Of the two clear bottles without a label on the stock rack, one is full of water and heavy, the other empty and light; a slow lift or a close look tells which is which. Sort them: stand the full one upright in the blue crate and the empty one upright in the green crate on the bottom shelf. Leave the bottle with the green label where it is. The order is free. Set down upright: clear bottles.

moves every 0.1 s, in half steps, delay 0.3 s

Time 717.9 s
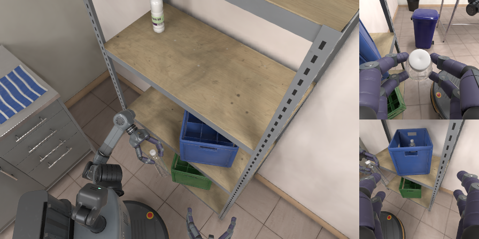C559 R525781302518546587598501480151t522413676i522587676m478587676r478413676e493841195 L462828388562549439430501429040t522529675i522470675m478470675r478530675e366876387

R500542500e501542502 L500542500e501542502
R500542500e499542502 L500542500e501542502
R500542500e500542500 L500544500e500542500
R500542500e500542500 L500542500e499542502
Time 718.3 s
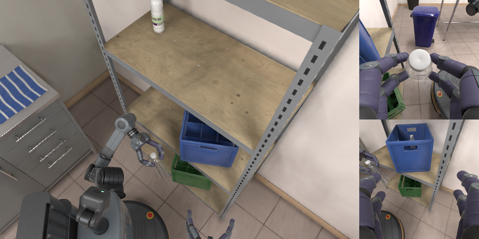C559 R525790302517546587598501480151t522413676i522587676m478587676r478413676e493850195 L462838388562549439430501429040t522529675i522470675m478470675r478530675e366886387

R500542500e500542500 L500540500e501542504
R500542500e500542500 L500542500e501542502
R500540500e501542502 L500542500e501542502
R500536500e503538503 L500536500e502540509
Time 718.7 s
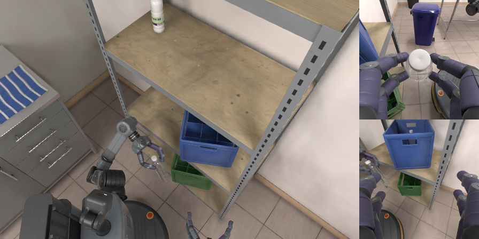C559 R525800302518546587598501480151t522413676i522587676m478587676r478413676e493860195 L462847388562549439430501429040t522529675i522470675m478470675r478530675e366895387

R500528500e505532504 L500528500e503534513
R500518500e503522503 L500520500e502524509
R500510500 L500510500e501510502
hold
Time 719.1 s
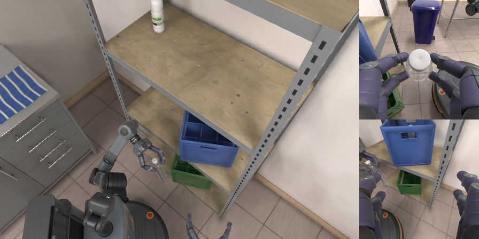C559 R525807302518546587598501480151t522413676i522587676m478587676r478413676e494868196 L462855388562549439430501429040t522529675i522470675m478470675r478530675e366904389

hold
hold
hold
L497522510496494499500e474498466
L498546522493486496500e455498430
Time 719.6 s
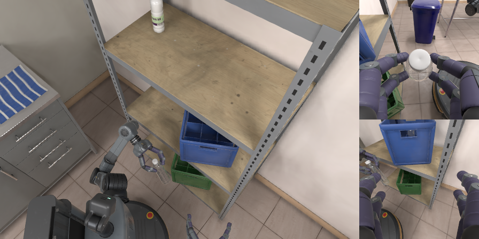C559 R525808302517546587598501480151t522413676i522587676m478587676r478413676e494870196 L462855388562549439430501429040t522529675i522470675m478470675r478530675e366905389

R498500499 L498568537491480493500e466508399
L499582548489474493500e486518386
L504590553488472492500e502518388
L507590556489472493500e508516403
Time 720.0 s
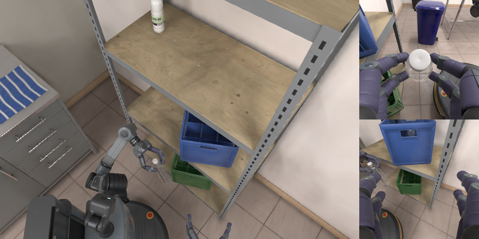C559 R525808302517546587598501480151t522413676i522587676m478587676r478413676e494869196 L462867395571543444438499421040t522529675i522470675m478470675r478530675e360906375

L511584557492472492500
L514578556493472494500
L516572554495474496500
L519564551497478497500t501494499i499510497m499513496r499488497
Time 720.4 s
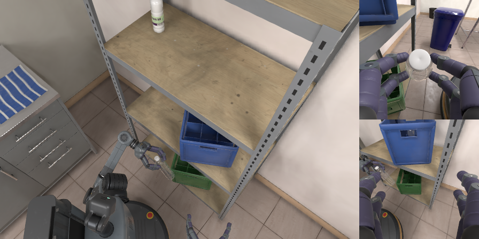C559 R525808302517546587598501480151t522413676i522587676m478587676r478413676e494870196 L464884406583534455454496411040t522529675i522470675m478470675r478530675e362910354

L523560552499478498500
L525556553499478498500
L524550548500480500500
L525542544500482500500
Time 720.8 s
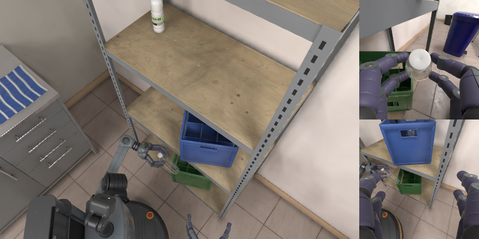C559 R525808302518546587598501480151t522413676i522587676m478587676r478413676e494870196 L469900420591530471472494404040t523530675i522471674m478471675r478530675e367912347

L530538543502484501500
L533538546501484502500
L531538544501484502500
L532536542501484502500e528512506
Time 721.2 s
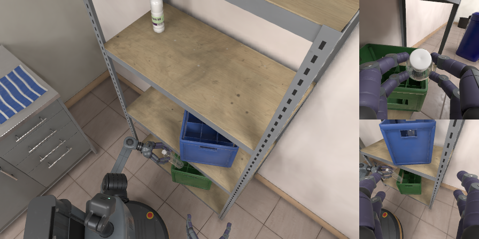C559 R525808302518546587598501480151t522413676i522587676m478587676r478413676e494870196 L475909429594529482483494402040t523530675i522471674m478471675r478530675e372915347

L538536544501484504500e530514510
L547538548502484507500e530514519
L558542553503482511500e532514527
L569544556505480514500e536514537
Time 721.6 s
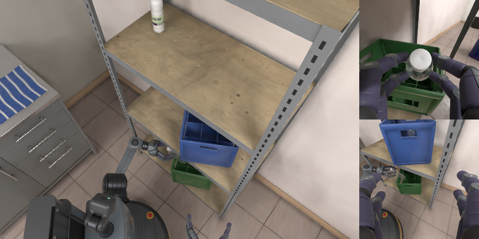C559 R525808302518546587598501480151t522413676i522587676m478587676r478413676e494870196 L483917440595531493494494400040t523530675i522471674m478471675r478530675e378918349

L576542554503480518500e536512543
L580540549502480521500e539508548
L580540543501480525500e539506548
L573540537501480525500e541506547
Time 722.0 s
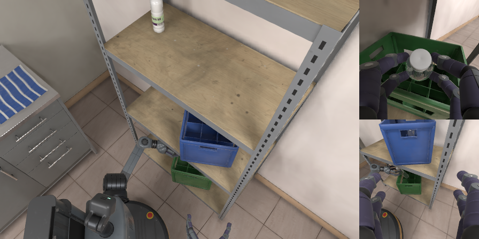C559 R525808302518546587598501480151t522413676i522587676m478587676r478413676e494870196 L500928454590542508510497401040t523530675i522471674m478471675r478530675e386921358

L562536530499480525500e540506536
L550536522498480522500e540504528
L539534515497482520500e536502518
L532536511495482517500t499492498i499509498m499511497r499488497
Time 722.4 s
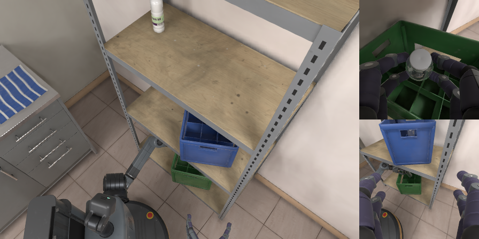C559 R525808302518546587598501480151t522413676i522587676m478587676r478413676e494870196 L513937461581556518523499403040t523530675i522471674m478471675r478530675e395922368

L529538508496482515500
L523544508496482515500
L519552505494482515500e538502498
L517556505494482513500e539502494
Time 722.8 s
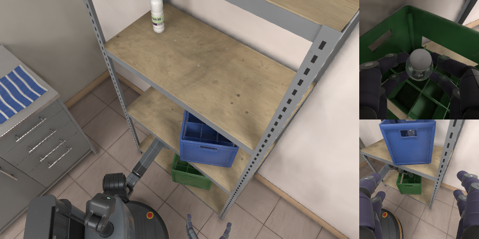C559 R525808302518546587598501480151t522413676i522587676m478587676r478413676e494870196 L521946464569567527536500407039t522530675i522471675m478471675r478530675e403922371

L514560502495484511500e522500502
L510558503495488509500e499498518
L506550502496492505500e493498517
L502542501499494502500
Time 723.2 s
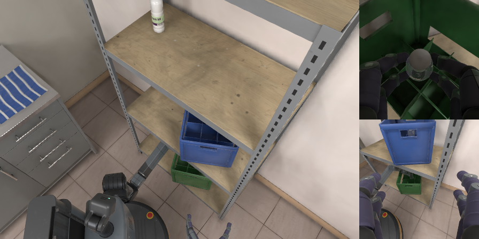C559 R525808302518546587598501480151t522413676i522587676m478587676r478413676e494870196 L524959466558575532548500412039t522529675i522471675m478471675r478530675e410923371

L501530498
L500520500
L499510502
L498504499
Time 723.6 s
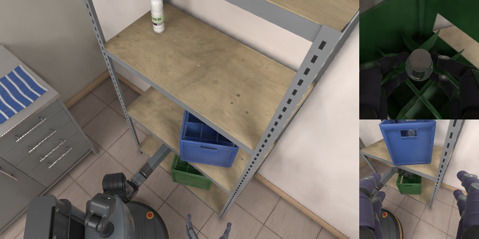C559 R525808302518546587598501480151t522413676i522587676m478587676r478413676e494870196 L525969466555576534552500415039t522529675i522471675m478471675r478530675e409922373

hold
hold
Lt500494499i499507499m499509498r499491498
Lt500498499i500502499m500503499r500497499
Lt500501500i500499500m500499500r500501500
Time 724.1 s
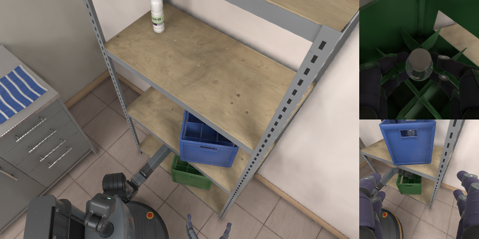C559 R525808302517546587598501480151t522413676i522587676m478587676r478413676e494870196 L525969466555576534552500415042t522530675i522469675m478469675r478531675e409922373

Lt500502500i500498500m500498500r500502500
Lt500503500i500497500m500497500r500503500
Lt500504500i500496500m500496500r500504500
Lt500513500i500487500m500487500r500513500
Lt500515501i500485501m500485501r500515501
hold
Lt500505500
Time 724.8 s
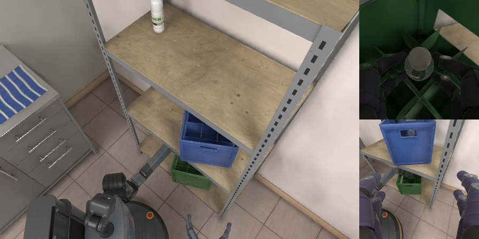C559 R525808302517546587598501480151t522413676i522587676m478587676r478413676e494870196 L525970466555576534552500415054t522537676i522464675m478464675r478537675e409922373

hold
hold
L498498499
L491484493
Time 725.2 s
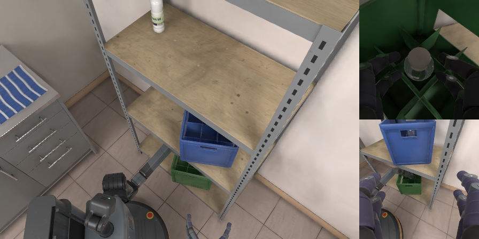C559 R525808302517546587598501480151t522413676i522587676m478587676r478413676e494870196 L525969466555576534552500415077t522548676i522452676m478452676r478548676e409922373

L483470485
L483462479e484502481
L484460475501502498500e485502477
L488458470
L493458467503502497500
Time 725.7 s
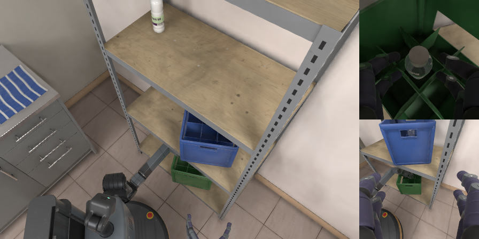C559 R525808302517546587598501480151t522413676i522587676m478587676r478413676e494870196 L522965464555576534552500415077t522548676i522452676m478452676r478548676e406923370

L494454461504504495500
L490450454504504493500e474500468
L480444445507506491500e460498458
L469440438507510489500e441492457
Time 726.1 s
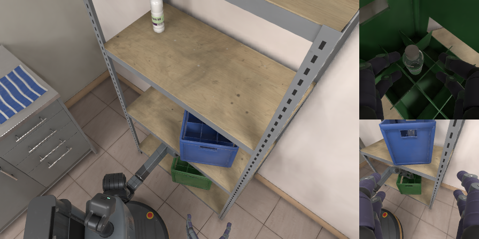C559 R525808302517546587598501480151t522413676i522587676m478587676r478413676e494870196 L520956457557574534551501414077t522548676i522452676m478452676r478548676e400923365

L456442442505516489500e429486464
L445448450505518491500e423480471
L437454456502518494500e421476478
L432458462501518498500e423472485
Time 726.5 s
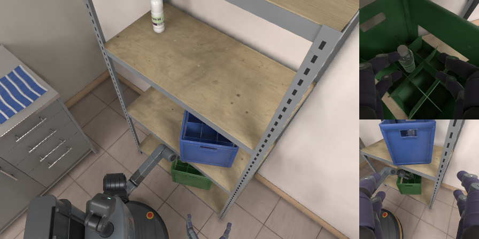C559 R525808302517546587598501480151t522413676i522587676m478587676r478413676e494870196 L515942444565568534545502411077t522548676i522452676m478452676r478549676e389921356

L426466469498518499500e426468490
L423472472497518503500e430466491
L419474478496518505500e435464495
L414474480493518509500e438462498
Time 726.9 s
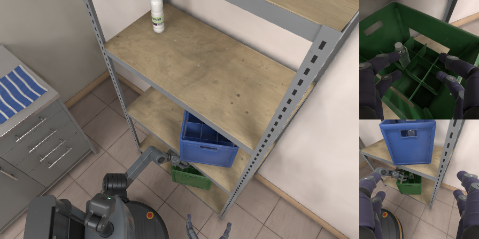C559 R525808302517546587598501480151t522413676i522587676m478587676r478413676e494870196 L498931433571566525532502405077t522548676i522452676m478452676r478549676e372915352

L411476486493518511500e443462503
L412476488494518513500e446462506
L415478491494516515500e452464508
L421480493494514515500e461466508
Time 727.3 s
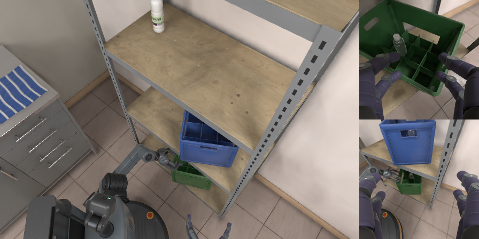C559 R525808302517546587598501480151t522413676i522587676m478587676r478413676e494870196 L482926429570570515520500402077t522548676i522452676m478452676r478549676e358907350

L439486496494510513500
L457490498497506510500
L477496502
L493500502499502502500
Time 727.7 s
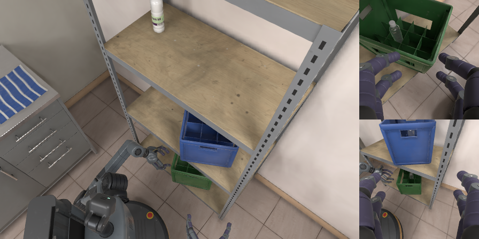C559 R525808302517546587598501480151t522413676i522587676m478587676r478413676e494870196 L464922426564577504509498400077t522548676i522452676m478452676r478549676e349899351

hold
hold
hold
hold
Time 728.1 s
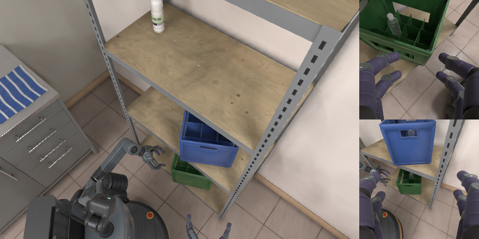C559 R525808302517546587598501480151t522413676i522587676m478587676r478413676e494870196 L460921426561579502507497400077t522548676i522452676m478452676r478549676e347898352

hold
hold
hold
hold
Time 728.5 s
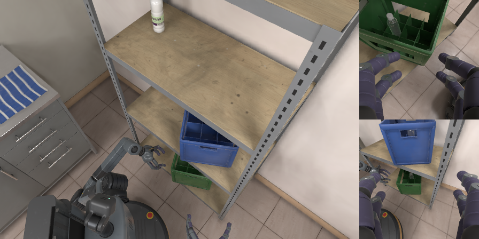C559 R525808302517546587598501480151t522413676i522587676m478587676r478413676e494870196 L460921426561579502507497400077t522548676i522452676m478452676r478549676e347898352

hold
hold
hold
hold
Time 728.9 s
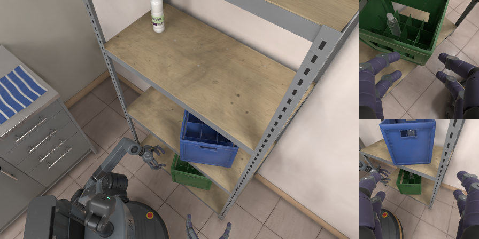C559 R525808302517546587598501480151t522413676i522587676m478587676r478413676e494870196 L460921426561579502507497400077t522548676i522452676m478452676r478549676e347898352

done
